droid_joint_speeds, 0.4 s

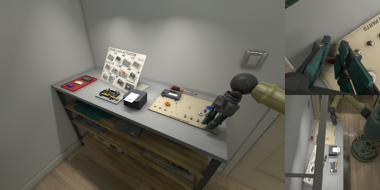R joints 135 93 58 128 -67 -90 -53, 484 -415 45, 0 34 -94, 100 2 0, 19. Torso joints 482. Base. Camera 138 -17 490, 82 -14 -55, -17 -98 0

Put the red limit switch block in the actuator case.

[0.12, -0.09, 0.11, -0.06, 0.17, -0.12, 0.11, 1.00, 0.000, 0.000, 0.000, 0.000]
